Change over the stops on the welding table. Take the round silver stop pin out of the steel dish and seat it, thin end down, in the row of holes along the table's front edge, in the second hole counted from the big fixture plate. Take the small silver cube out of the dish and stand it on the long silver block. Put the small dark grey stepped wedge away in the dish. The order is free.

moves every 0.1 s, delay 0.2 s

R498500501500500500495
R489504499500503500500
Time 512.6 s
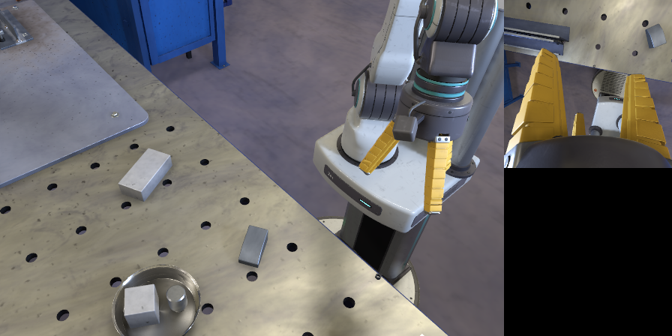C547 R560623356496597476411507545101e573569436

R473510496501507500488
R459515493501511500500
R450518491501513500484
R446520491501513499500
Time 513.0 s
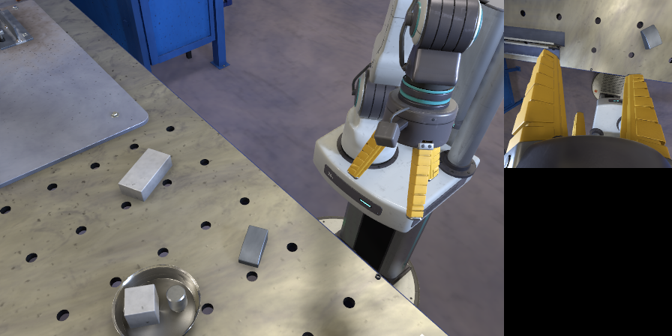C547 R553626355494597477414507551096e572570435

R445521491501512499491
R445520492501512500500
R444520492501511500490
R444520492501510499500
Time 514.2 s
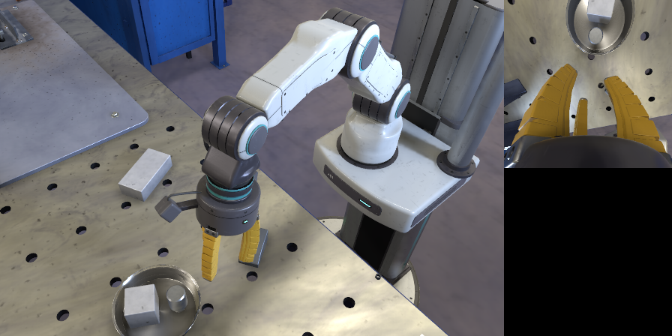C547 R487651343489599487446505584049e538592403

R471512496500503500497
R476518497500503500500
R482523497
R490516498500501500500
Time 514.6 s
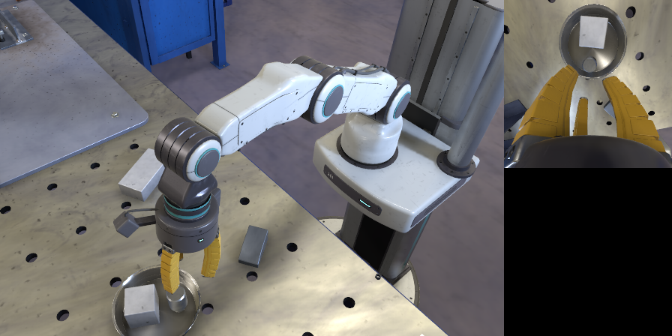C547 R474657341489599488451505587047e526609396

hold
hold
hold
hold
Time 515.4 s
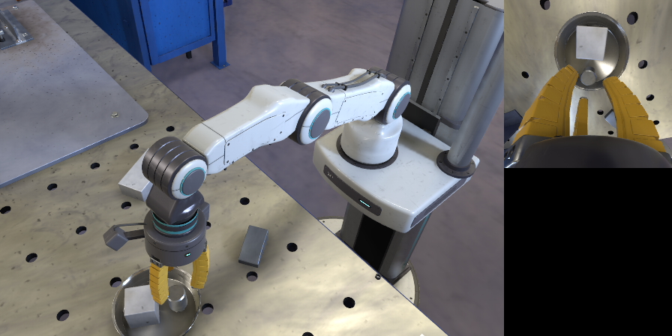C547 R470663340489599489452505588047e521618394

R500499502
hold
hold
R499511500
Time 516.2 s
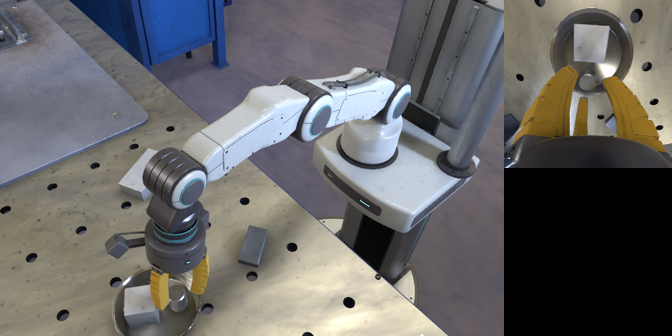C547 R470669339489599489452505588047e522617394

hold
hold
R500499501500500500465
hold
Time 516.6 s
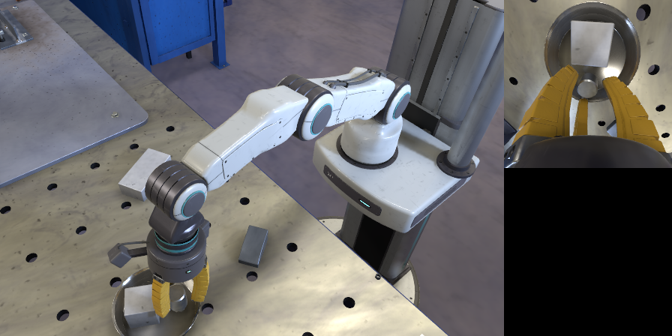C547 R470673339489599489452505588047e522617394

hold
hold
hold
hold
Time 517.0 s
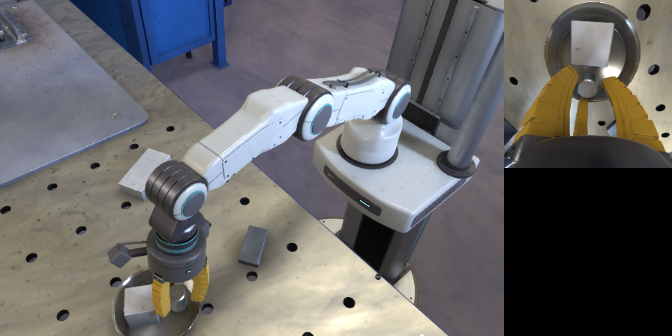C547 R470673339489599489452505588043e522617394

hold
hold
R499501501
hold
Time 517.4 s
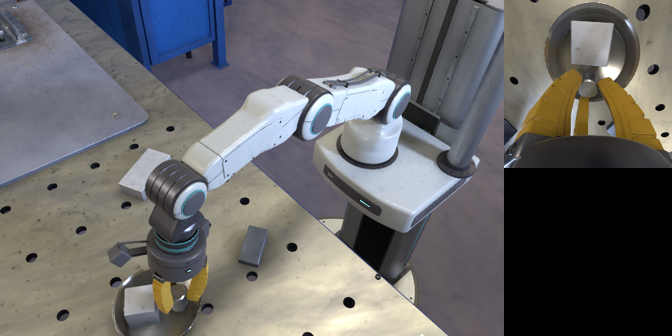C547 R470673339489599489452505588030e522617394

hold
hold
R500486504
R500472509500501500500
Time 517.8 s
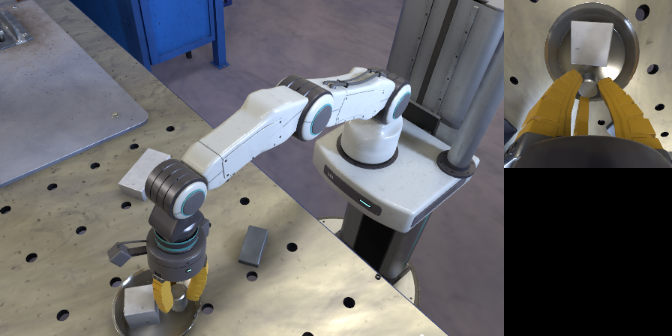C547 R470673339489599489452505588029e522617394

R500468521500503500500
R501475532500504500500
R502483541500505500500
R502493547500506499500
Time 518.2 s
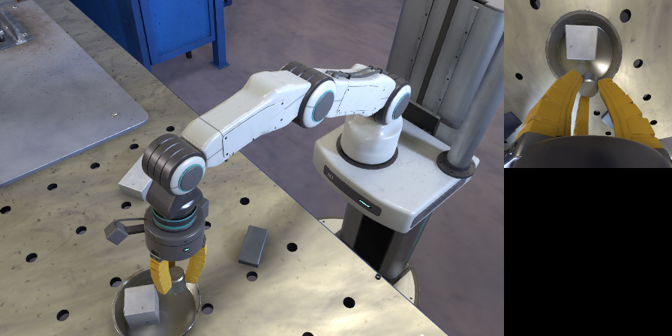C547 R470663345489599490454504589029e523612397

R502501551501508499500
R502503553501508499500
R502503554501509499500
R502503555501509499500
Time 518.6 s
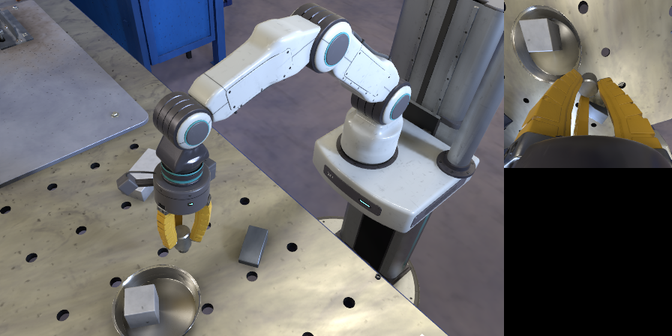C547 R471661365489599491464504593029e528594410

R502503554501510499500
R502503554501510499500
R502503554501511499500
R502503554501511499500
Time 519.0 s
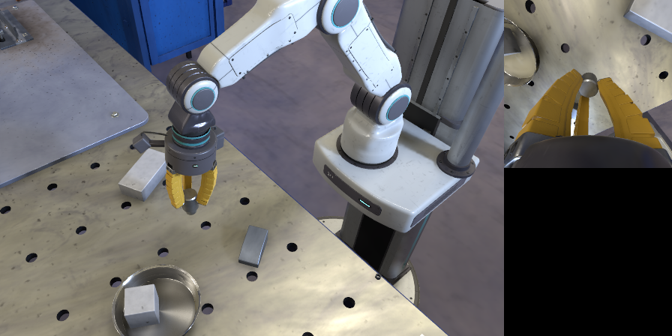C547 R472663387489599493477504597029e533584423

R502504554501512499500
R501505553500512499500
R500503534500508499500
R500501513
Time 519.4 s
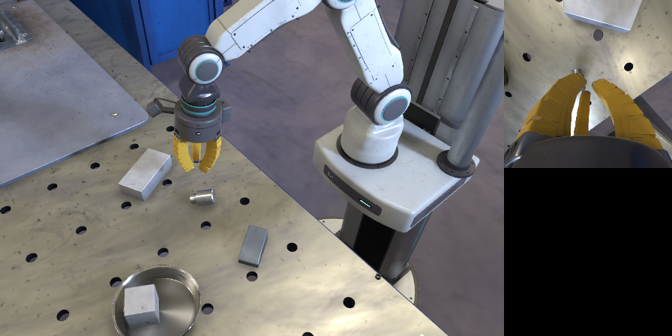C547 R474665410488599496494504600014e537579434

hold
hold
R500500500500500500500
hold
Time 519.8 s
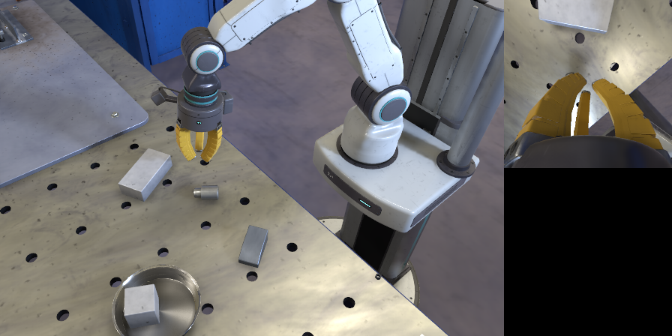C547 R474665416489599496499504600014e538578437

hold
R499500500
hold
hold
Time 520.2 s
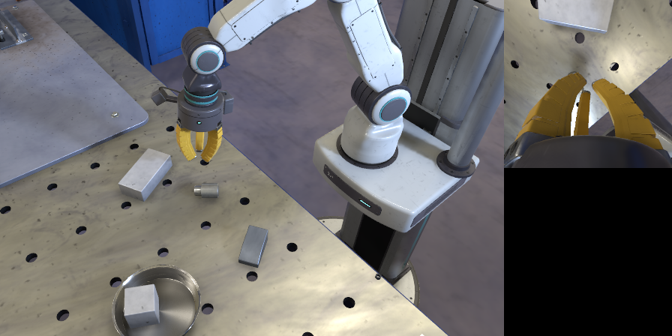C547 R474665416489599496499504600014e538578437

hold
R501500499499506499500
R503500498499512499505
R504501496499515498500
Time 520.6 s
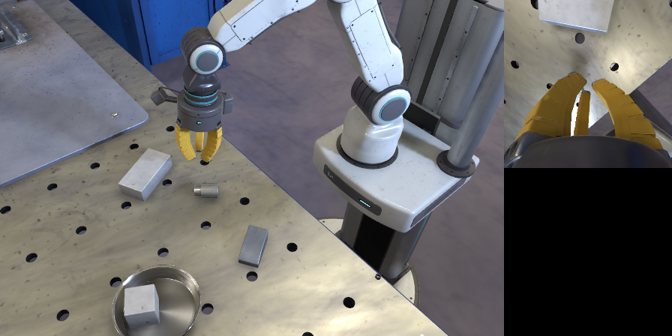C547 R474665416489599496500504600014e538578437

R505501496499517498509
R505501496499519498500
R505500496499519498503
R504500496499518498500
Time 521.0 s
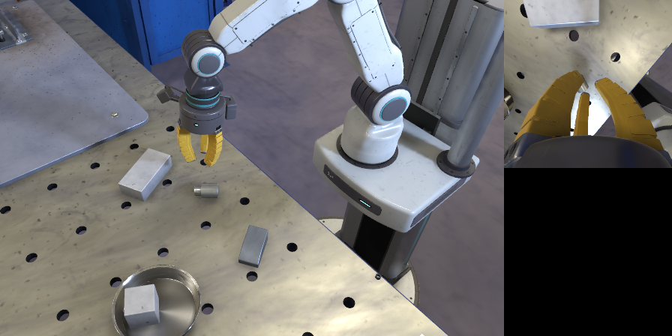C547 R476666414491600497523505597025e538578437

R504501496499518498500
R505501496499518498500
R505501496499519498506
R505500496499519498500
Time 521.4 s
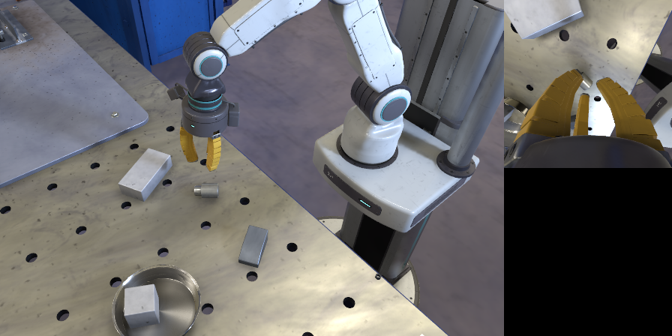C547 R478666412493600497549506587028e539578436

R505501496499518498503
R504501496499518498500
R504501496499518498500
R504500496500518498500
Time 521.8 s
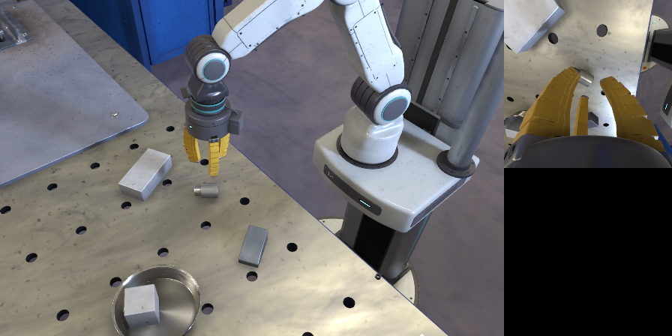C547 R480666410495600498571505570040e539578435

R505500496500519498506
R505501496500519499500
R505501496500518499503
R505502496500518498500
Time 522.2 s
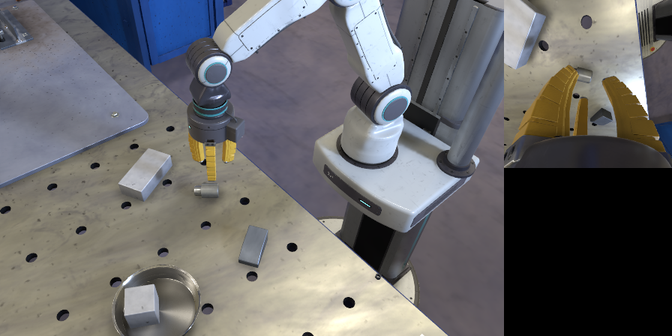C547 R482666409497600499588503547047e539578434

R504503496500518498503
R504504496500519499500
R504506496500518499500
R504510497500515499500
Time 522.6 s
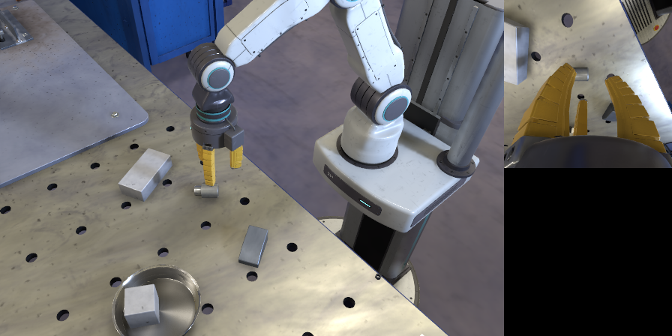C547 R484667407499600499598502521055e539578433

R503512498500511499500
R501509499500506499500
hold
hold
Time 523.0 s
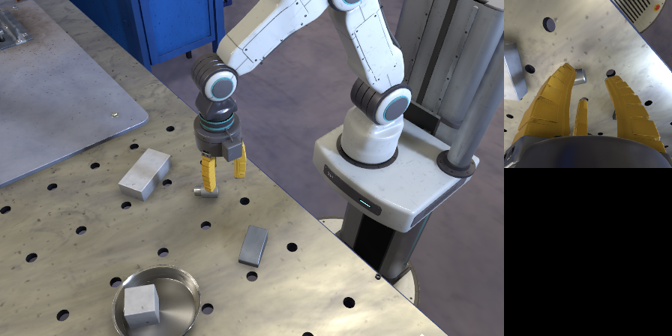C547 R486671405500600500600500501055e539579432

hold
R500511500500500500500
R501523500500501500500
R500527500
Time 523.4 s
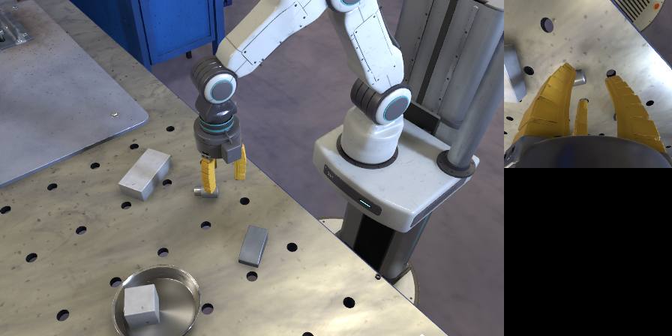C547 R486672405500600500600500501055e538579431

R500522500
R500513501
hold
R499500500
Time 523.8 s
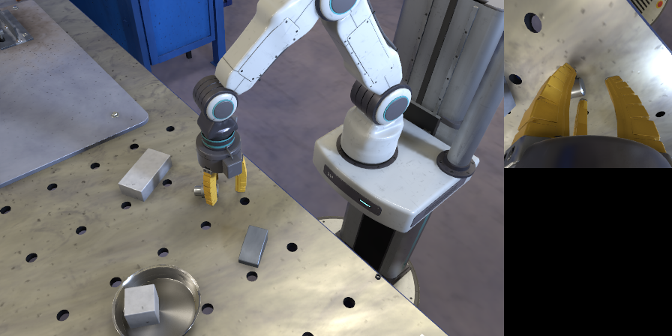C547 R486682405500600500600500500055e534582429

R499499500500500500478
hold
hold
hold
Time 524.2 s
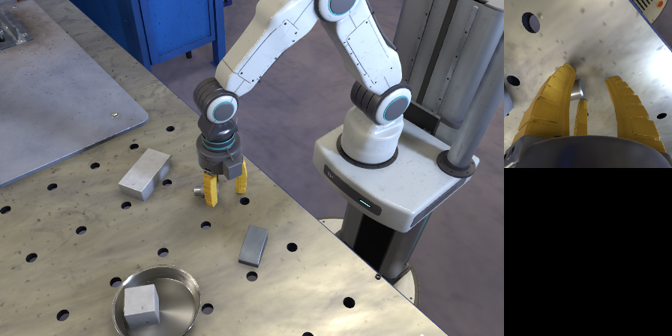C547 R486683405500600500600500500055e534582429

hold
hold
hold
hold
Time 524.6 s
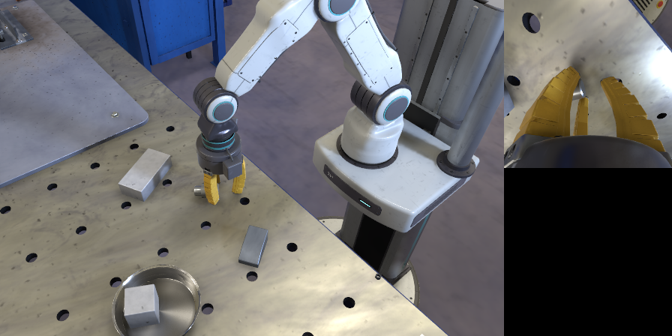C547 R486683405500600500600500500038e534582429

hold
hold
R500501500500500500507
R500500500
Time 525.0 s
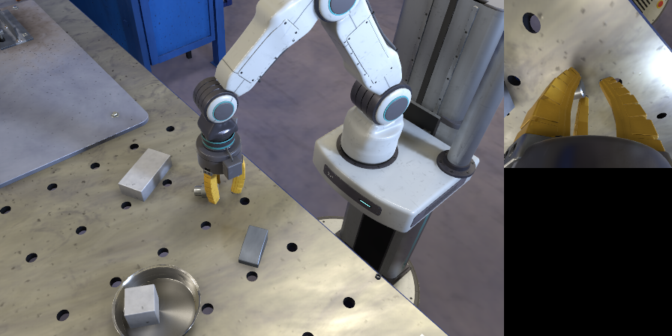C547 R486683405500600500600500500037e534582429

R500496500
R500491500
R499488500
R500488501
